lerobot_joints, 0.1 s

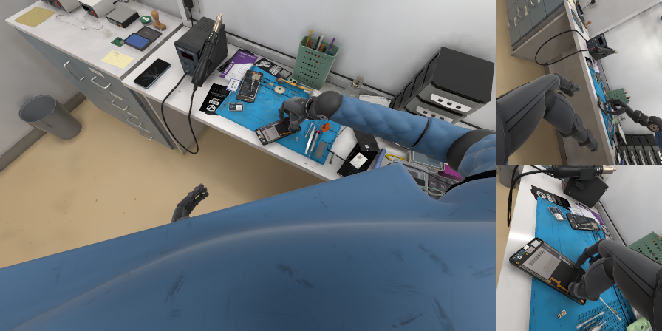R joints 28 50 -52 103 25 -50 44, 484 -268 777, 0 1 -100, 99 17 0, 19, tips 18 23 123, 26 72 124, 6 44 75, -13 40 67. L joints -21 33 -40 100 20 21 99, 266 69 787, 24 -97 8, -91 -19 37, 96, tips 17 13 122, 29 -106 124, 6 -107 125, -18 -107 121. Torso joints 391. Head -15 66. Camera 103 -15 1371, 39 -11 -91, -26 -97 0
{"right_j1.pos": 28.0, "right_j2.pos": 50.4, "right_j3.pos": -52.2, "right_j4.pos": 103.5, "right_j5.pos": 24.9, "right_j6.pos": -50.5, "right_j7.pos": 44.2, "right_grip.pos": 20, "right_thumb_x.pos": 17.8, "right_thumb_y.pos": 22.8, "right_thumb_z.pos": 123.1, "right_index_x.pos": 25.8, "right_index_y.pos": 72.1, "right_index_z.pos": 124.1, "right_middle_x.pos": 5.6, "right_middle_y.pos": 43.9, "right_middle_z.pos": 75.1, "right_ring_x.pos": -13.1, "right_ring_y.pos": 39.9, "right_ring_z.pos": 67.1, "left_j1.pos": -20.7, "left_j2.pos": 32.6, "left_j3.pos": -40.4, "left_j4.pos": 99.8, "left_j5.pos": 19.7, "left_j6.pos": 21.0, "left_j7.pos": 98.9, "left_grip.pos": 100, "left_thumb_x.pos": 16.8, "left_thumb_y.pos": 12.6, "left_thumb_z.pos": 122.0, "left_index_x.pos": 29.1, "left_index_y.pos": -105.9, "left_index_z.pos": 123.5, "left_middle_x.pos": 5.6, "left_middle_y.pos": -106.9, "left_middle_z.pos": 124.6, "left_ring_x.pos": -18.0, "left_ring_y.pos": -107.0, "left_ring_z.pos": 121.0, "t1.pos": 390.9, "pan.pos": -15.0, "tilt.pos": 66.1}

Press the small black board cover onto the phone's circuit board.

{"right_j1.pos": 27.3, "right_j2.pos": 50.4, "right_j3.pos": -52.4, "right_j4.pos": 102.9, "right_j5.pos": 23.9, "right_j6.pos": -49.9, "right_j7.pos": 44.4, "right_grip.pos": 29, "right_thumb_x.pos": 8.8, "right_thumb_y.pos": 13.7, "right_thumb_z.pos": 122.6, "right_index_x.pos": 25.8, "right_index_y.pos": 72.9, "right_index_z.pos": 123.0, "right_middle_x.pos": 5.6, "right_middle_y.pos": 43.9, "right_middle_z.pos": 75.3, "right_ring_x.pos": -13.1, "right_ring_y.pos": 39.9, "right_ring_z.pos": 67.2, "left_j1.pos": -20.8, "left_j2.pos": 32.6, "left_j3.pos": -40.4, "left_j4.pos": 100.0, "left_j5.pos": 19.7, "left_j6.pos": 20.9, "left_j7.pos": 98.8, "left_grip.pos": 100, "left_thumb_x.pos": 16.8, "left_thumb_y.pos": 12.6, "left_thumb_z.pos": 122.0, "left_index_x.pos": 29.1, "left_index_y.pos": -105.9, "left_index_z.pos": 123.5, "left_middle_x.pos": 5.6, "left_middle_y.pos": -106.9, "left_middle_z.pos": 124.6, "left_ring_x.pos": -18.0, "left_ring_y.pos": -107.0, "left_ring_z.pos": 121.0, "t1.pos": 390.6, "pan.pos": -15.1, "tilt.pos": 66.1}
